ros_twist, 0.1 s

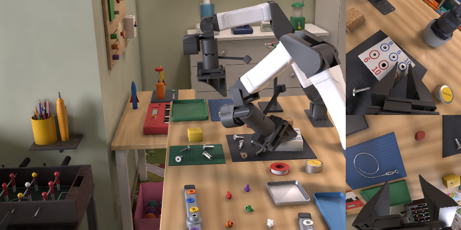R 399 -295 115, -4 2 -100, 1 100 2, 75. L 204 -9 57, -61 -37 -70, -56 82 6, 28. Camera 428 1352 580, 9 -94 -32, -100 -8 -5

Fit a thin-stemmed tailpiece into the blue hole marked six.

right_twist: {linear: {x: 0.000, y: -0.001, z: 0.000}, angular: {x: 0.06, y: -0.03, z: 0.23}}
right_gripper: {position: 0.060}
left_twist: {linear: {x: 0.006, y: 0.013, z: 0.020}, angular: {x: 0.07, y: -0.17, z: 0.02}}
left_gripper: {position: 0.035}
